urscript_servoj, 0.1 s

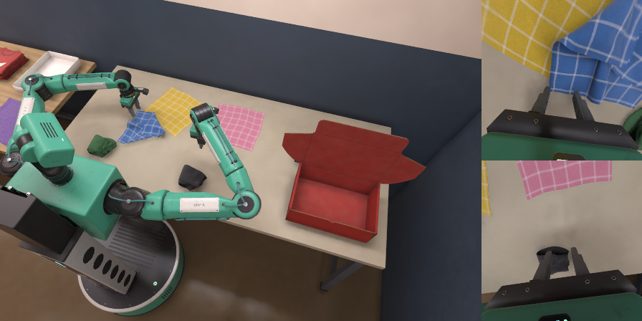R joints 110 77 -84 123 108 -108 49, 418 -384 972, 0 1 -100, 1 -100 -1, 38. L joints 97 28 -94 95 97 -89 -21, 599 92 851, -1 0 -100, -100 -6 1, 46. Torso joints 462. Base. Camera -249 -738 2019, 52 15 -84, 30 -95 1
servoj([1.9184, 1.3483, -1.4737, 2.1482, 1.8872, -1.8824, 0.8477]) # right
rq_move(168) # right
servoj([1.6960, 0.4970, -1.6408, 1.6539, 1.6861, -1.5543, -0.3632]) # left
rq_move(149) # left
set_torso([0.462])
set_base([0.000, 0.000, 0.0000])

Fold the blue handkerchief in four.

servoj([1.9172, 1.3490, -1.4744, 2.1491, 1.8860, -1.8810, 0.8475]) # right
servoj([1.6961, 0.4967, -1.6477, 1.6537, 1.6861, -1.5480, -0.3677]) # left
set_base([0.000, 0.000, -0.0001])
